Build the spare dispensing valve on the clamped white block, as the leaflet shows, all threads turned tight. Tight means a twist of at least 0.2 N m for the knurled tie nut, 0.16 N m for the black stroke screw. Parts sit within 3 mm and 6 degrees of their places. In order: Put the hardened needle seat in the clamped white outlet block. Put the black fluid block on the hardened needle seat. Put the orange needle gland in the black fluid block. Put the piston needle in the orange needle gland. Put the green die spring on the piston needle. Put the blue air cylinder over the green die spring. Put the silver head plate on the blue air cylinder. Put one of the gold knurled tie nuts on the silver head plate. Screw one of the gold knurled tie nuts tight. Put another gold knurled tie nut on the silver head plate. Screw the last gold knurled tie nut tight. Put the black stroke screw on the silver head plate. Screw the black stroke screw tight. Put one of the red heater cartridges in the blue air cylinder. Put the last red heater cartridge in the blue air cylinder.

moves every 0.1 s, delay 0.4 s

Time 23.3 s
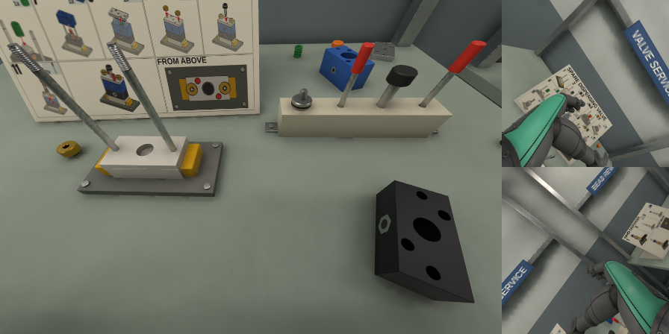C554 R579449263437499577577499563096t515488623i521606624m504606625r487607622l472604602e630525217 L442470285581503558558483420096t515512623i521394624m504394625r487393622l472396602e374538229 E503527

hold
R500498499 L500498499
R500493497e500494499 L500493498e500494500
R500487496501500500500e500489498 L500486497501500500500e501489499
R500482495e500484498 L500481496e502484497
R499479497e499480498 L500478496e502481495
R499474498500500500500e499476496 L500475498500500500500e501476494
R500471499e499472492 L501471499e500471493
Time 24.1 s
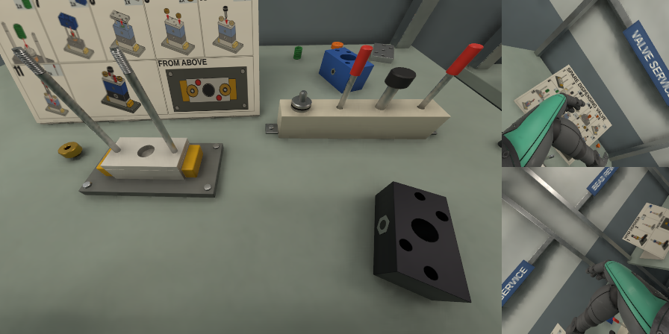C554 R579449263437499577577499563096t515488623i521606624m504606625r487607622l472604602e630526217 L442470285581503558558483420096t515512623i521394624m504394625r487393622l472396602e374538229 E503527

R500473499500500500500e499475493 L501473499500500500500e500472493
R500476499e499477495 L500475499e501476493
R500478500e499480498 L500479500e502480494
R500476500e499477497 L500476500e502477494
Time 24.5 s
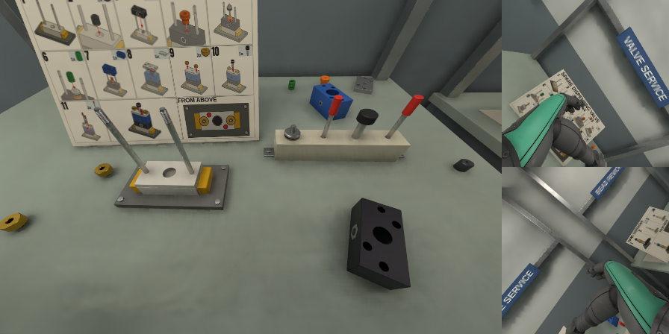C549 R579452268437498578578498563096t515488623i521606624m504606625r487607622l472604602e630531222 L443473290582502558557484420096t515512623i521394624m504394625r487393622l472396602e374543235 E503527

R500476500e499477498 L501476500e502476494
R500477500e499478498 L500476500e502477494
R500478501e498479498 L500478500e502478494
R500478501e498478497 L500478500e502478494
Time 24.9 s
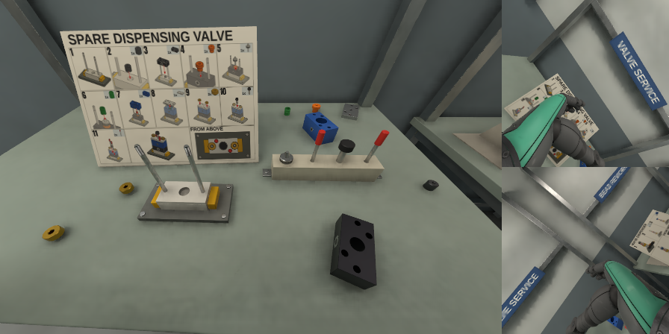C545 R580456274437498578578498563096t515488623i521606624m504606625r487607622l472604602e629535226 L443477297582502558557484420096t515512623i521394624m504394625r487393622l472396602e375547239 E503527

R500477500e498478497 L501478500e502477494
R500476501e498477497 L501476500e501475494
R500477501e498478497 L500477501e501476495
R500479501e499479497 L500478501e501478496
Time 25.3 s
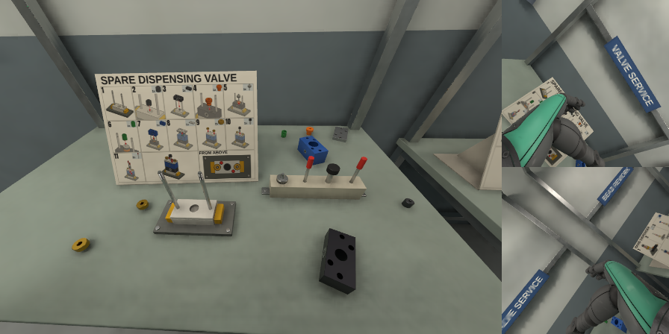C542 R580460281437498578578498563096t515488623i521606624m504606625r487607622l472604602e629539232 L443481304582502558557484420096t515512623i521394624m504394625r487393622l472396602e376551243 E503527

R500480501e499480497 L500480501e501479496
R500481501e498482498 L500482501e502481496
R500480501e498481498 L500481501e502480496
R500480501e498480498 L500480500e502480497
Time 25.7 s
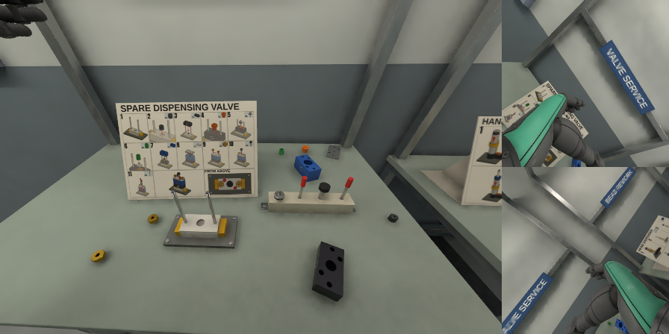C538 R580463287437498578578498563096t515488623i521606624m504606625r487607622l472604602e629543236 L444484310582502558557484420096t515512623i521394624m504394625r487393622l472396602e377553247 E503527

R500481501499500500500e498481498 L500481501e501480497
R500483501e498482498 L500483501499500500500e502481498
R500483502e498484500 L500484502e503483499
R500487502e496488504 L500487501e505488500
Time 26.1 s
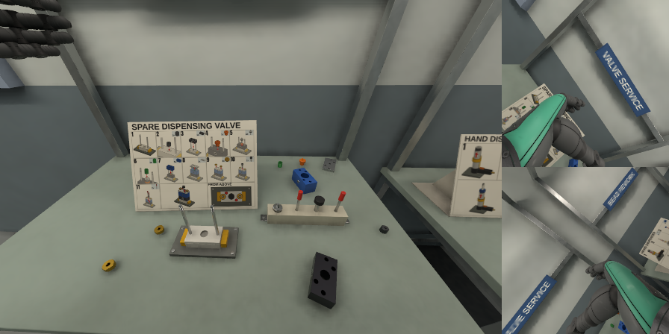C536 R580465292437498578578498563096t515488623i521606624m504606625r487607622l472604602e628545240 L444486315582502558557484420096t515512623i521394624m504394625r487393622l472396602e378556250 E503527

R500492502e497493504 L501492502e504494501
R500497502e498497502 L501497501e503498502
L500500501
hold
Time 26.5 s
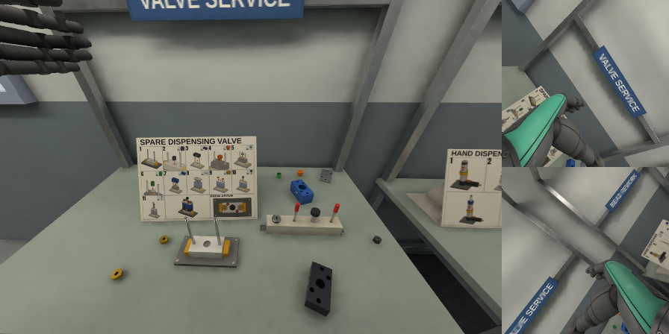C534 R581468297437499578578499563096t515488623i521606624m504606625r487607622l472604602e628547243 L444489320582503558557483420096t515512623i521394624m504394625r487393622l472396602e379558253 E503527

hold
hold
E501503
E504518
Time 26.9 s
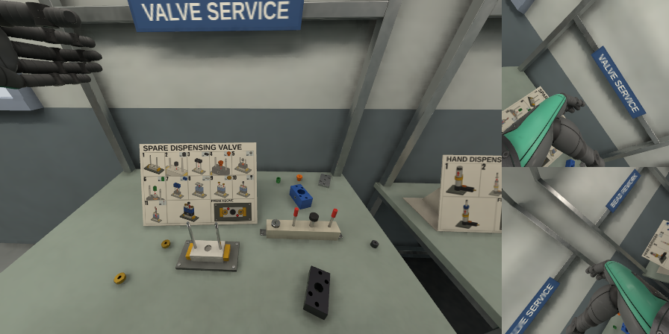C533 R581470299437499578578499563096t515488623i521606624m504606625r487607622l472604602e627549245 L444491321582503558557483420096t515512623i521394624m504394625r487393622l472396602e380560255 E503527

E508540
E511556
E510551
hold
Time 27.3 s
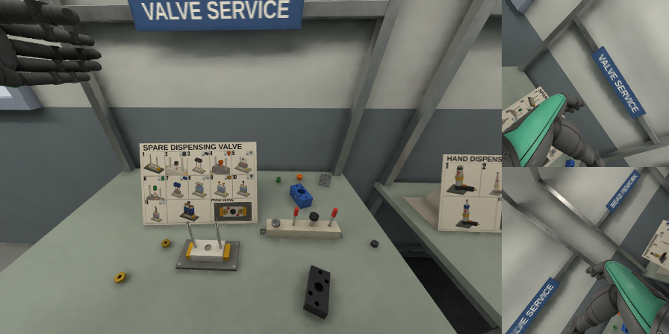C533 R581470299437499578578499563096t515488623i521606624m504606625r487607622l472604602e627549245 L444491321582503558557483420096t515512623i521394624m504394625r487393622l472396602e380559255 E503528

hold
hold
hold
hold
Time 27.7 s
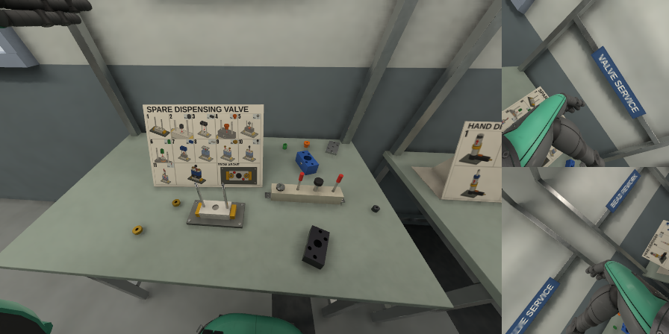C545 R583466298440499580580499560096t515488623i521606624m504606625r487607622l472604602e627545242 L448487326584503554554483418096t515512623i521394624m504394625r487393622l472396602e381556262 E505539

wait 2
Rm500499500
Ri498500500m500485500r500492501l500499501
Ri496500500m500453485r500462496l502480507
Ri495500500m501446465r502438471l505448498
Rm502461454r503449450l507439471
Ri498500500m502484466r503477452l505461452
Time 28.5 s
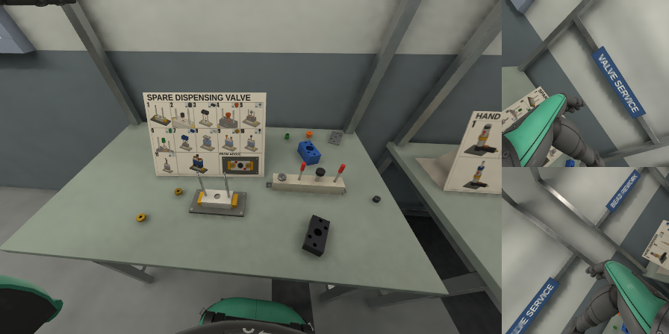C546 R584466297441499581581499559096t515488623i521606624m504606625r487607622l472604602e627545242 L448487326584503554554483417096t515512623i521394624m504394625r487393622l472396602e381555263 E506541

Rl502488465
Rr500500492l500501484
Rr500500498
R500501501498500498500t500505501i500495501l500501497 L499500500499501503500t500495501i500505501m500506500r500506500l500504502
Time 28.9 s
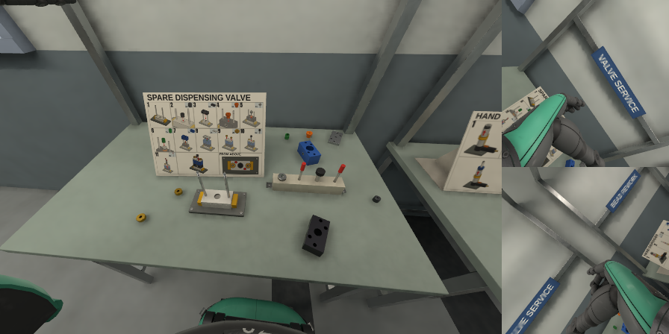C546 R584466297441499581581499559073t515488623i516604624m505548591r489544592l477550598e627545242 L448487326584503554554483417096t515512623i521394624m504394625r487393622l472396602e381555263 E506541

R502504502494501494500t500511502i500489502 L497502501499501508500t500489501i500511501m500511500r500511500l500508504
R503506503491501491500t500512501i500488501 L494504502499502513500t500489501i500513501m500512500r500512500l500507504
R504508505488501488500t500512500i500487500 L493505502498502516500i500505500m500501500r500506500
R504510506487501486500t500510500i500489500 L492505502498502518500t500491501i500503500m500502500r500506500l501505502
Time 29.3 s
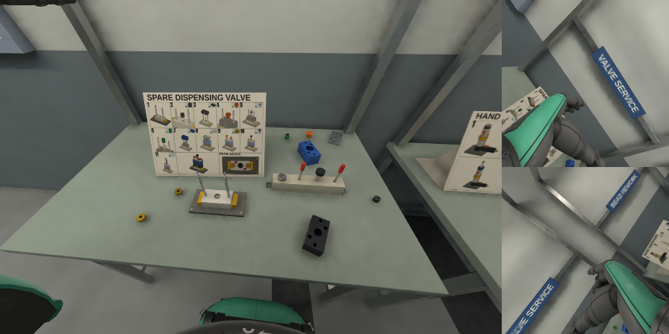C546 R584466297441499581581499559072t515488623i515606624m506543575r490540567l479539561e627545242 L448487326584503554554483417096t515512623i521394624m504394625r487393622l472396602e381555263 E506541

R505511506487501485500t500511500i500488500 L492506503498503519500t500498500m500503500r500502500l500499500
R505512507487501485500t500502500i500499500 L491507503498503520500t500497500i500503500m500505500r500503500l500502501
R505513508486501485500t500509500i500492500m500500498r500500499l501500499 L491507503498503520500m500505500r500502500l500503501
R505514507486501486500t499500500i500498500m500500499r500499500l501500500 L492507503498503519500t500489500i500506500m500503500
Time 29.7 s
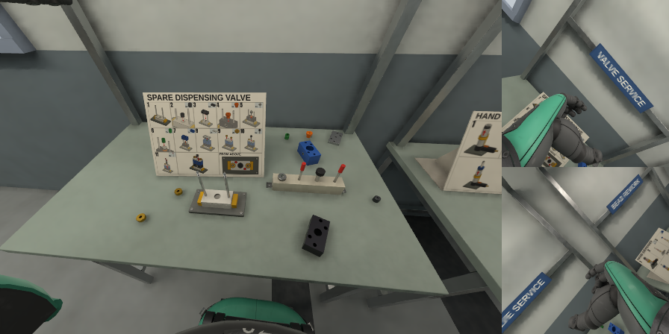C546 R585469299443515581581496558051t515502625i515591625m506543575r490541566l478539560e629540237 L446489327584517552554490416079t515500624i521407626m504405625r488406622l472403606e380552261 E506541

R505515507486501486500t500503500i500496500 L492508503498503519500t500500499i500501500l501500500
R505517508487501486500t500503500m500500501 L492509502498503519500t500494500i500504500m500503500l500500501
R506520510487501486500 L492510502498503519500t500505500i500498500m500501500
R506523510486500486500i500495499r500501500 L492510503499504519500
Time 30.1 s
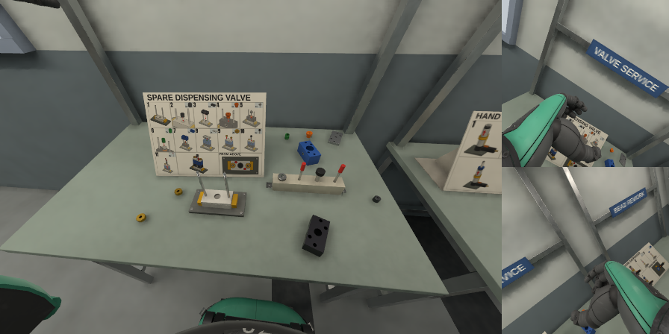C547 R587475302450542576580490559038t515510625i515582626m506543574r490541566l479539559e630531228 L443492328578542547551502414072t515496625i521410626m504409625r488409622l472407608e377544258 E506541

R506526511486500486500i499500500 L492512504499504519500m500499500l500501501
R507530512486500486500i500501500 L491513504499504519500
R508537513486499486500 L491514503499505519500
R510544514487498488500i500501500 L491515503499505519500l500499500
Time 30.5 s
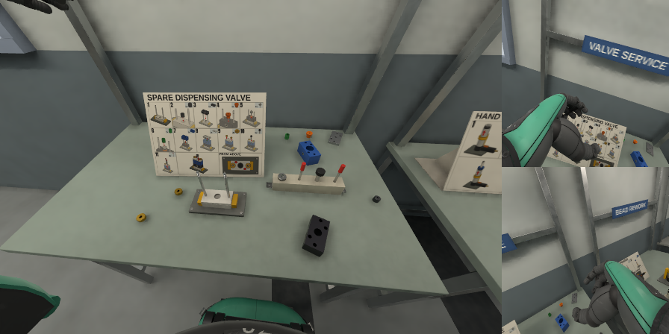C546 R590483305462565566579485560031t515515625i515578626m506543574r490540566l479539560e629522220 L439497329565563542545512412064t515491625i521413626m504412625r488410622l472409608e375537254 E506541

R511550515488498490500 L491517503499505518500
R511551515491498493500 L491518503499506517500
R509549513494497497500e504570544 L492518503499506516500
R508547511496497500500 L492518504500506515500
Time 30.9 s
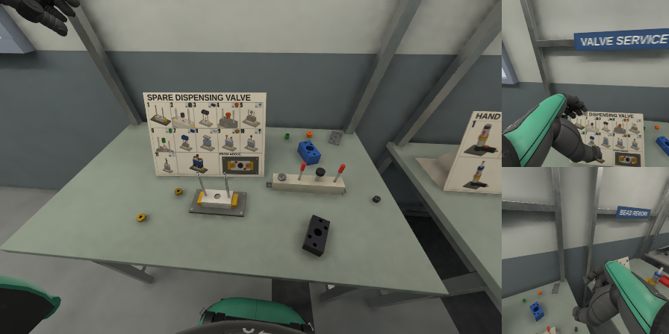C546 R593496309477583551575482564030t515515625i515577625m506543574r490540566l479539560e627516218 L435503330549579537535522409069t515495625i521411626m504411625r488410622l472410609e374533251 E506541

R511551510498498503500e488569516 L490520503500506516500
R511555509500497505500e481568502 L488524502500507517500
R512558509502497508500e474569490 L488528503499508517500
R512558508503497510500e468565483 L487531504499509517500
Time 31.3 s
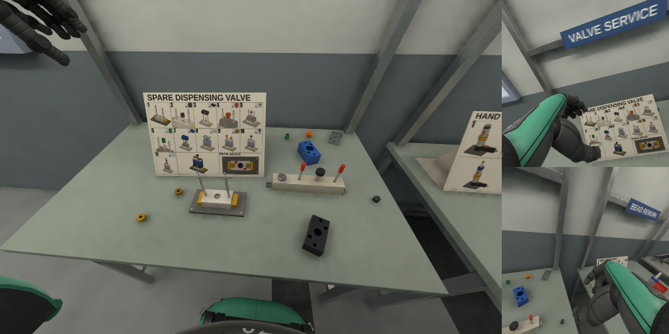C546 R597517315484591539570483569030t515515625i515578625m506543574r490540566l479539560e629536232 L430511331530590532521527406069t515495625i521411626m504411625r488410622l472409609e375536253 E506541

R512559508504497511500 L486535504499510517500
R511559509504496511500 L484539504500511516500
R511558509504496511500 L483543504499513514500
R511558509504496511500 L482547504499514513500
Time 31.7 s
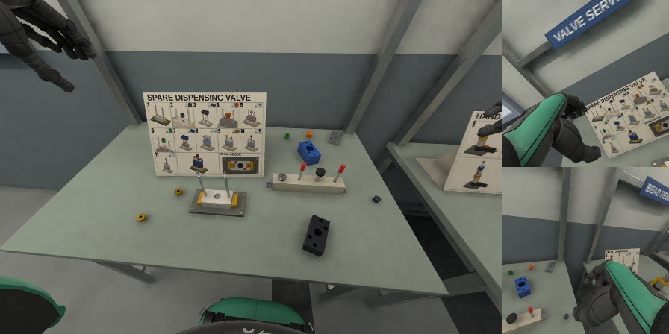C546 R601539320476590537568488573030t515515625i515578625m506543574r490540566l479539560e622565234 L425521332512595530504530405069t515495625i521411626m504411625r488410622l472409609e376545256 E506541

R511559509505496512500 L481550504499515512500
R510559509505496512500 L480553504499515510500
R510558509504496511500 L480554504498516509500
R510557509504497510500 L480554504498516508500
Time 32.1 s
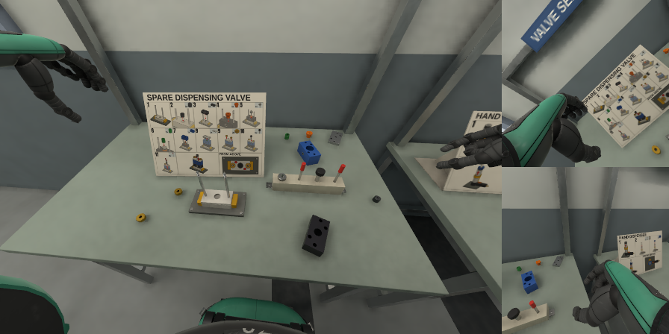C547 R605564324459582539564495577030t515515625i515578625m506543574r490540566l479539560e607586225 L418537334495596528482527405069t515495625i521411626m504411625r488410622l472409609e381562255 E506541

R508553508504498508500 L481554505498516507500
R505547505503498506500 L481554505498516506500
R502535502501499503500 L482552504498515506500
R500523501 L483547503498513506500
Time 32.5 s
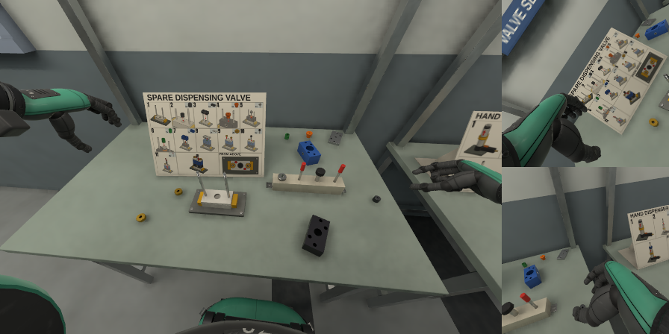C546 R609588328443572541559501581030t515515625i515578625m506543574r490540566l479539560e594595219 L409558336488595529458522412069t515495625i521411626m504411625r488410622l472409609e389578246 E506541

R500512500 L487535503499510505500
L492523502499507503500
L497511501500504502500
L499503500
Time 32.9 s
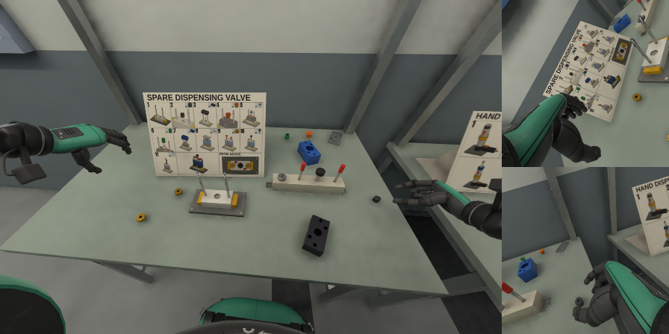C547 R611607330436565541556504583030t515515625i515578625m506543574r490540566l479539560e588598218 L401581338486595529438515423069t515495625i521411626m504411625r488410622l472409609e394584237 E506541

L500500500500500500500
hold
R499500501t500503500i500497500
R497505505t500506500i500495500
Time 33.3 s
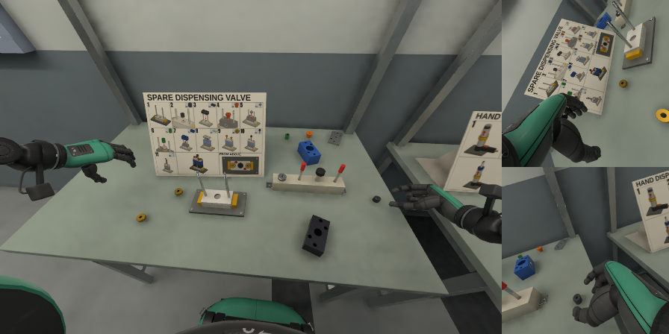C546 R611610330436565541557504582030t515515625i515578625m506543574r490540566l479539560e587599218 L397591339484594530429510430069t515495625i521411626m504411625r488410622l472409609e394585235 E506541

R495511509501499501500i500495500
R493517510t500505500i500495500
R492519509t500505500i500495500
R492517507t500505500i500495500
R493514505t500505500i500495500
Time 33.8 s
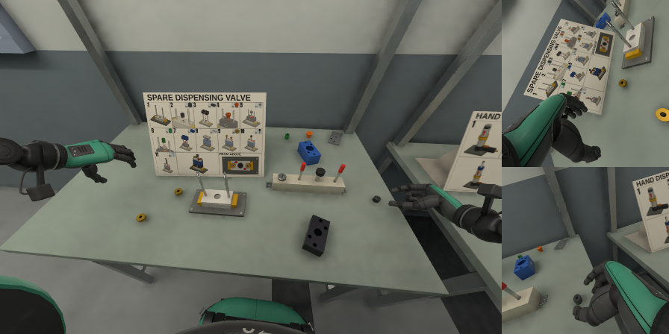C546 R611611331436565541557504582026t515518625i515575625m506543574r490540566l479539560e587599219 L397592339484594530429510430069t515495625i521411626m504411625r488410622l472409609e394585235 E506541

R495508503t500505500i500495500
Rt500506500i500495500
Rt499506500i500495500
Rt500506500i501494500
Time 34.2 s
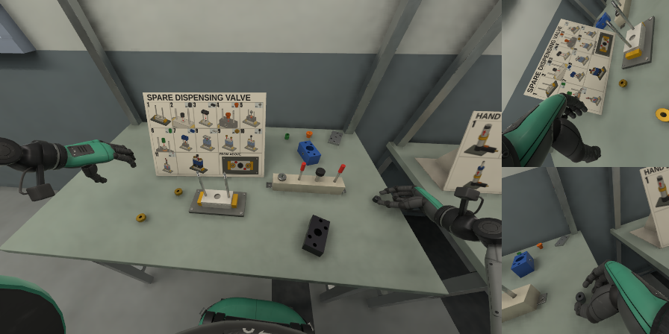C547 R608618335435564541556504583017t515524625i515569625m506543574r490540566l479539560e585600221 L397592339484594530429510430069t515495625i521411626m504411625r488410622l472409609e394585235 E506541

Rt500501500i501494500
Rt501507498i501494498m500500499r500500499l500500499
Rt501514495i501488495m500500497r500500497l500500497
Rt502520493i503484494
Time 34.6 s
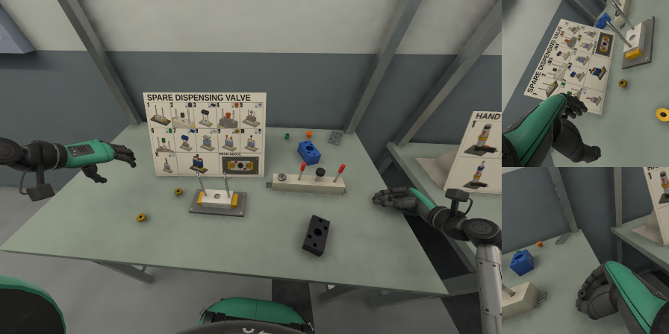C546 R607620335435564541556503583008t515531625i515563626m506543574r490540566l479539560e584601221 L397592339484594530429510430069t515495625i521411626m504411625r488410622l472409609e394585235 E506541

Ri503484494m500500497r500500497l501500497
Ri502483494m500500497r500500497
Rm500500497l500500498
Ri503483494m500500497r499500497l500500498
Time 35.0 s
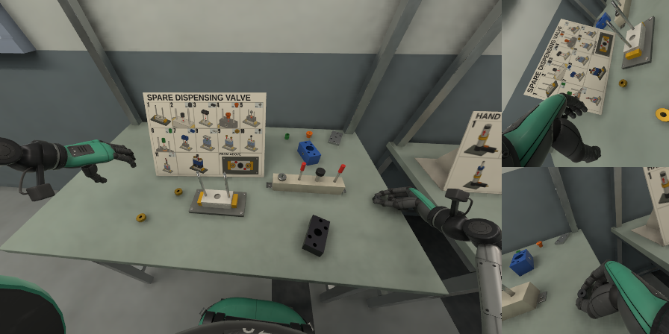C546 R607620335435564541556503583005t515532625i515561625m506544573r490540565l479539558e584601221 L397592339484594530429510430069t515495625i521411626m504411625r488410622l472409609e394585235 E506541

hold
Rm500500497r500501497l500501498
R500498500
R499489500m500500497r500501498l500501498
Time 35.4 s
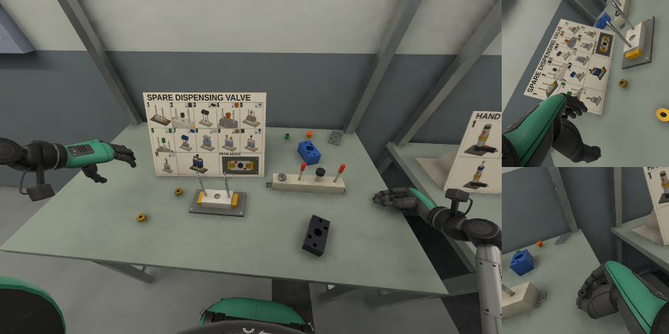C546 R607620335435564541556503583004t515533624i515561625m507544569r491540561l479539555e584601221 L397592339484594530429510430069t515495625i521411626m504411625r488410622l472409609e394585235 E506541

R496478500500499500500
R483469500500496500500
R468467500500493500500m500501498r500501499l500501499
R456470501500491500500
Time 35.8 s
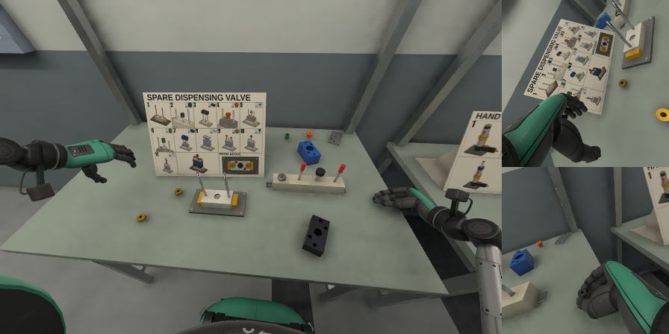C546 R607620335435564541556503583004t515534624i516561625m507544566r490541558l479540553e584601221 L397592339484594530429510430069t515495625i521411626m504411625r488410622l472409609e394585235 E506541

R450474501500489500500
R448476501500489500500r499501499
R447476501500489501500
R447476501500489501500
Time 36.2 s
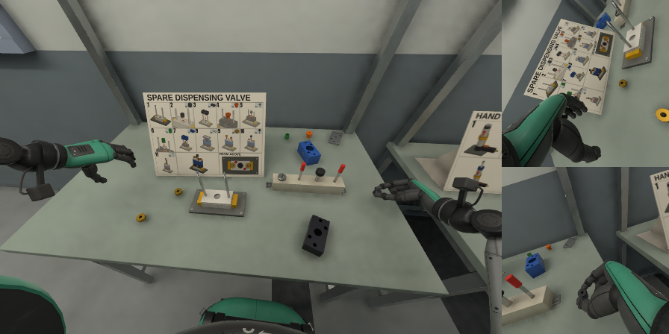C546 R600609335433564538552503585004t515534624i516561625m507544564r490541557l478541551e585600221 L397592339484594530429510430069t515495625i521411626m504411625r488410622l472409609e394585235 E506541

R447476501500488501500
R447476501501488500500
R447477501501488500500e496501520
R447477501500489500500
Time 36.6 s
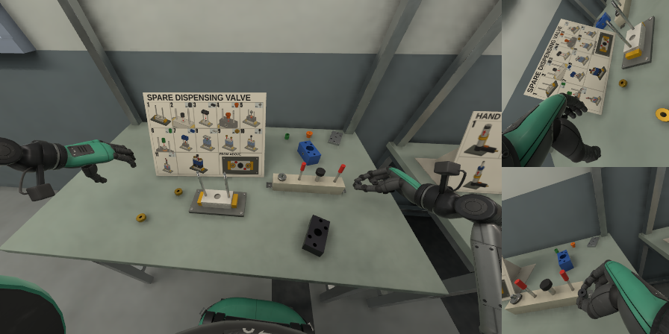C546 R578599335429565528539503592005t515534624i516561625m507545563r490543556l478542551e585600222 L397592339484594530429510430069t515495625i521411626m504411625r488410622l472409609e394585235 E506541

R446477502500489501500
R446479501500488501500
R445481501500488501500
R445482501500488500500
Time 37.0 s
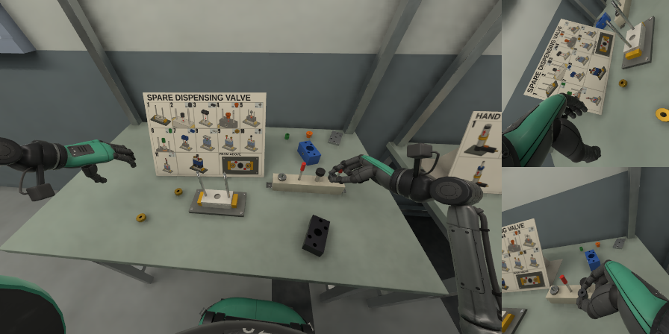C546 R556590334425565516523503597005t515534624i516561625m507545563r490543556l478542551e584601228 L397592339484594530429510430069t515495625i521411626m504411625r488410622l472409609e394585235 E506541

R444484501500488500500
R444486501500488500500e480498532
R443488501500489501500
R442489501500489501500e483493531
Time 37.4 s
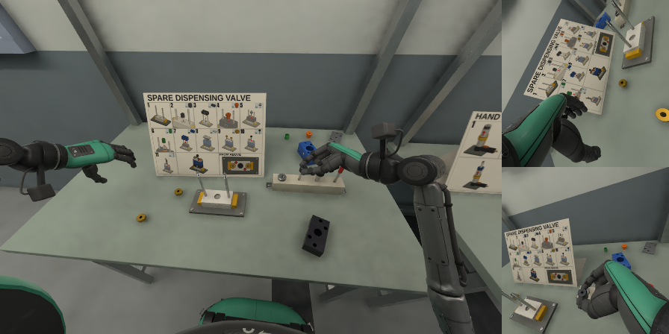C546 R533582334423564503507504600005t515534624i516561625m507545563r490543556l478542551e582601240 L397592339484594530429510430069t515495625i521411626m504411625r488410622l472409609e394585235 E506541

R441490501501488500500e492487532
R442492501501488500500e498482535
R443493501500488501500e501478536
R448500501500489501500e502478533
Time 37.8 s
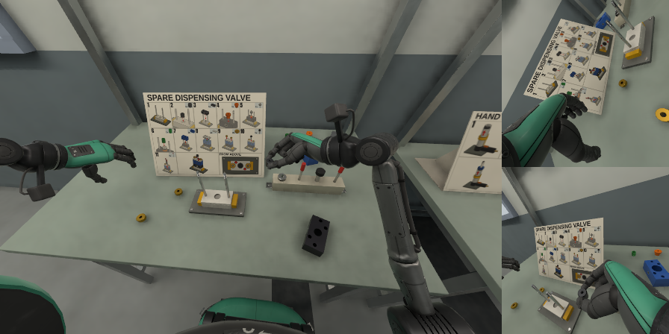C546 R510576333424564490490504599005t515534624i516561625m507545563r490543556l478542551e574599253 L397592339484594529429510430069t515495625i521411626m504411625r488410622l472409609e394585235 E506541

R455507501500491501500e500481525
R472514500500495501500e503488513
R489515500e505497502 L500499499
R499511500
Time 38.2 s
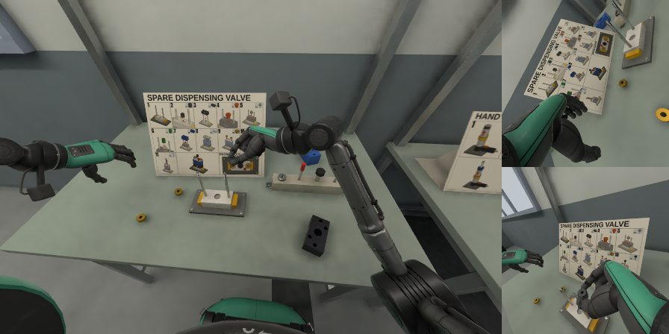C546 R486573333427565477473504596005t515534624i516561625m507545563r490543556l478542551e572592268 L397592339484594530429510430069t515495625i521411626m504411625r488410622l472409609e394585235 E506541

R501505500500500500500
Rt503517494
hold
R501501500
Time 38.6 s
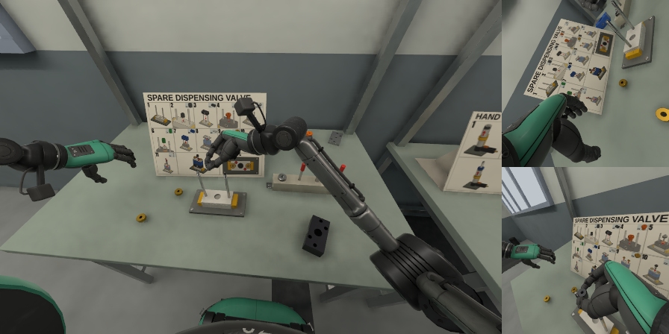C546 R473578333429565471465504593005t515534624i516561625m507545563r490543556l478542551e573587274 L397592339484594530429510430069t515495625i521411626m504411625r488410622l472409609e394585235 E506541

R501507499500501500500
R501515498
R500526498
R500534499
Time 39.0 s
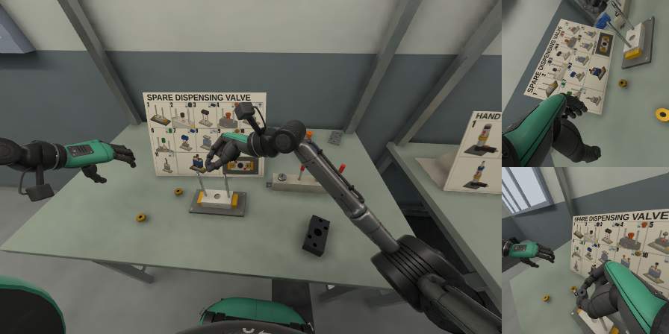C547 R473579333430565471464504593005t516534624i516561625m507545563r490543556l478542551e573587274 L397592339484594530429510430069t515495625i521411626m504411625r488410622l472409609e394585235 E506541

R500537500
R500537500
R501537500
R501534500
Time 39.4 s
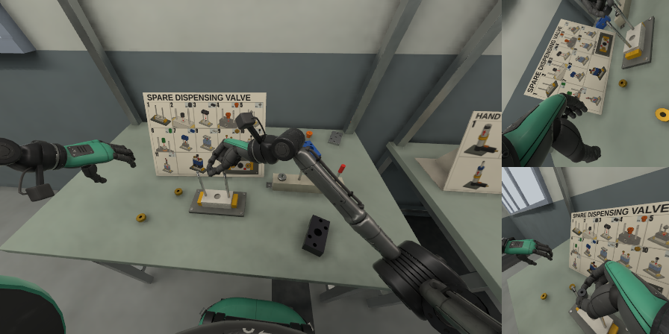C546 R473585332429565471465504594005t517534624i516561625m507545563r490543556l478542551e573589271 L397591339484594530429510430069t515495625i521411626m504411625r488410622l472409609e394585235 E506541

R500526500
R500518500t500516494i502482493
R500509500
hold
